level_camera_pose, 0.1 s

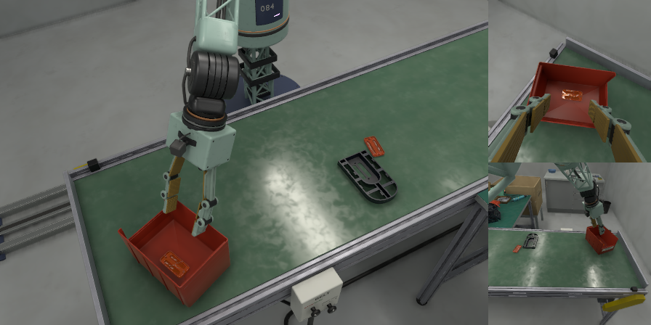R -183 796 529, -28 90 -33, -75 1 66, 86. Base. Camera 1719, -4 76 65, 100 6 0
R454699382472590467425501566086 B500500500

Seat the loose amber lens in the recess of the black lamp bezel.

R465695390470590469427500569086
